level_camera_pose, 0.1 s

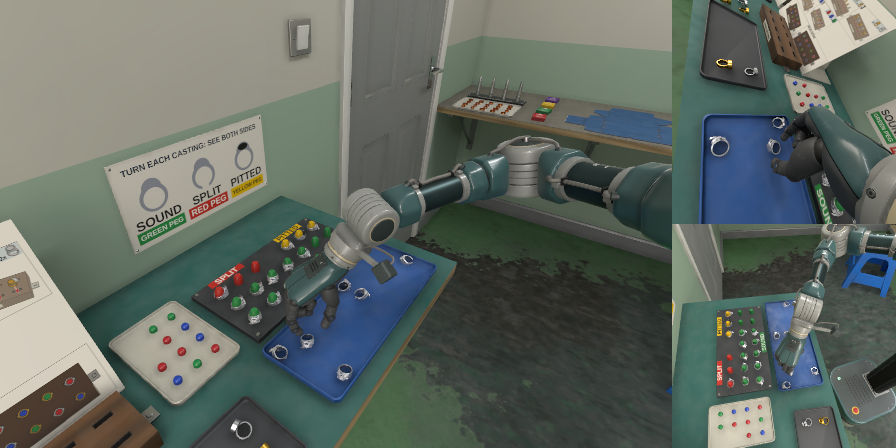R -36 505 445, 1 100 -1, -95 0 -31, 18, tips 14 24 124, 15 70 126, 6 43 74, -10 40 66, -21 39 59. Base. Camera 550, 1 55 84, 100 -1 0
R491626361501600499405500469018t500500500i500500500m500500500r500500500l500500500 B500500500

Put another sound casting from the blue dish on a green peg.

R488626360501600499405500469018i500499500r500500499
